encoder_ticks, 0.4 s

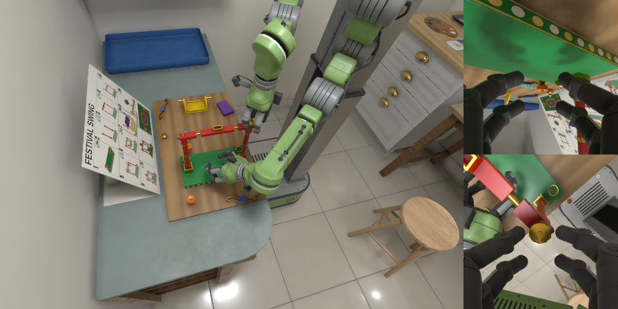R joints -59 14 63 37 61 -149 -109, 340 241 265, 0 1 -100, -66 -75 -1, 32, tips 19 -24 147, 18 24 147, -18 24 147, -18 -23 147. L joints 38 -22 60 45 83 -111 -154, 462 264 85, 37 -64 -67, 86 50 -1, 36, tips 18 26 147, 18 -26 146, -18 -26 146, -18 26 146. Torso joints 810. Base. Camera 579 673 813, -21 -51 -84, -96 27 8
1373,2202,2762,2471,2741,356,813,32,19,-24,147,18,24,147,-18,24,147,-18,-23,147,2482,1794,2730,2563,2994,785,291,36,18,26,147,18,-26,146,-18,-26,146,-18,26,146,810,0,0,2048

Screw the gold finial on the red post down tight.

1376,2172,2761,2522,2792,298,371,32,19,-25,146,18,24,146,-18,23,146,-18,-24,147,2482,1798,2718,2577,2997,780,298,36,18,26,147,18,-27,146,-18,-25,147,-18,25,147,810,0,0,2048
